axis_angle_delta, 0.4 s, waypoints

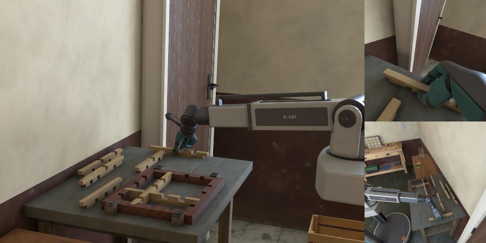R 749 -258 21, 41 2 -91, 3 -100 0, 18, tips 15 31 122, 24 62 123, 6 64 123, -8 31 78, -18 32 70. Base. Camera -1 1703 614, 34 -91 -22, -93 -35 3

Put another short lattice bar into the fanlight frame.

position: -0.4 1.2 4.4; rotation: 0.19 0.98 0.10 0.2; gripper: 0.0; thumb: 0.2 1.8 -0.7; index: -0.1 -0.8 -0.2; middle: 0.0 -1.0 -0.3; ring: 0.0 -0.1 -0.6; little: 0.2 -0.2 -0.6
